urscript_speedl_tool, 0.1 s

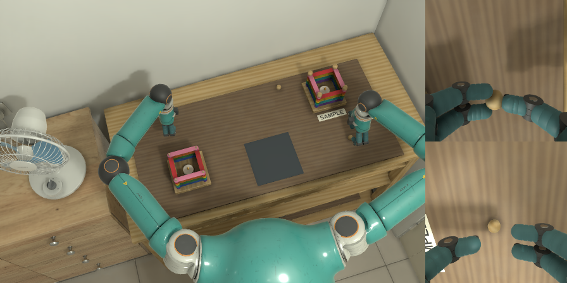R 411 1526 720, 0 100 0, 19 0 -98, 31, tips 0 -24 130, 12 23 131, -12 24 131. L -260 1522 769, -1 100 0, -3 0 100, 8, tips 0 14 129, 12 -12 130, -12 -11 130. Base. Camera 1585, -6 91 42, 100 7 0

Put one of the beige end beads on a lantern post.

speedl(in_tool([0.000, 0.000, 0.000, 0.00, 0.00, 0.00]), a=5) # right
rq_move(193) # right
set_thumb([0.000, 0.000, 0.000]) # right
set_index([0.000, 0.000, 0.000]) # right
set_middle([0.000, 0.000, 0.000]) # right
speedl(in_tool([-0.040, -0.181, -0.147, 0.00, 0.00, 0.00]), a=5) # left
rq_move(255) # left
set_thumb([0.000, 0.000, 0.000]) # left
set_index([0.000, 0.000, 0.000]) # left
set_middle([0.000, 0.000, 0.000]) # left
set_base([0.000, 0.000, 0.00])
